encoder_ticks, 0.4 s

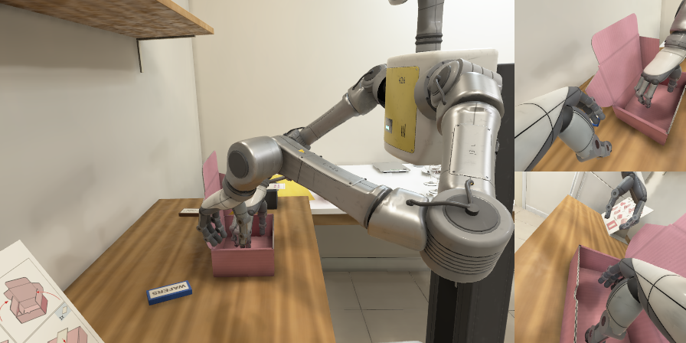R joints 47 32 -69 113 38 -59 30, 536 54 52, -2 4 -100, 52 85 3, 86, tips 10 0 133, 25 102 135, 7 103 136, -11 102 131. L joints 26 57 -23 119 68 -69 19, 586 263 152, -13 -19 -97, -85 53 1, 42, tips 14 -22 134, 25 -79 135, 7 -80 135, -11 -80 131. Torso joints 794. Base. Camera 525 1009 489, 0 -97 -25, -100 2 -5
2583,2407,1268,3334,2483,1382,2389,86,10,0,133,25,102,135,7,103,136,-11,102,131,2341,2692,1786,3403,2824,1264,2267,42,14,-22,134,25,-79,135,7,-80,135,-11,-80,131,794,0,0,2048

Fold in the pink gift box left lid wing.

2548,2390,1251,3286,2447,1423,2369,86,10,0,133,25,103,135,7,102,136,-11,103,131,2397,2621,1752,3337,2746,1266,2363,42,14,-22,134,25,-80,135,7,-80,135,-11,-80,131,794,0,0,2048
